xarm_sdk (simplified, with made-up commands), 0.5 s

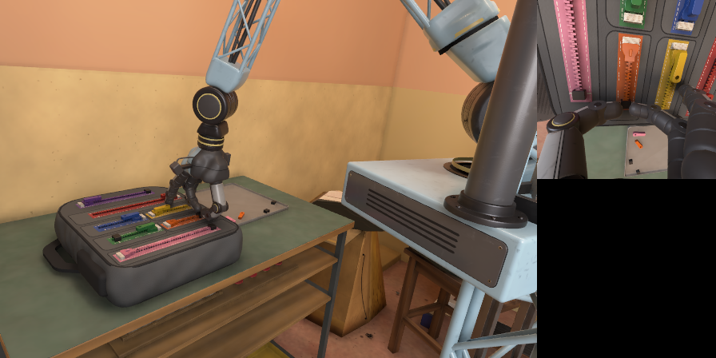R 500 395 816, 13 5 -99, 92 37 14, 9, tips 0 -18 158, 30 94 176, 0 14 162, -30 95 176. Base. Camera -307 629 1184, 85 -44 -30, -43 -90 9
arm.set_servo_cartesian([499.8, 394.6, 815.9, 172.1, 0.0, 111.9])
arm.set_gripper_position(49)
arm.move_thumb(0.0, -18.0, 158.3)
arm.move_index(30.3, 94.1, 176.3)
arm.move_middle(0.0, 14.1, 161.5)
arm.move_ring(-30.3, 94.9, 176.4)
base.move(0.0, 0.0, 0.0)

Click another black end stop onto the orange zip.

arm.set_servo_cartesian([500.3, 394.8, 817.5, 172.0, -0.1, 111.9])
arm.set_gripper_position(89)
arm.move_thumb(0.0, -22.2, 158.5)
arm.move_index(30.3, 95.2, 176.3)
arm.move_middle(0.0, 18.8, 161.4)
arm.move_ring(-30.3, 94.8, 176.4)
base.move(0.2, 0.0, 0.0)
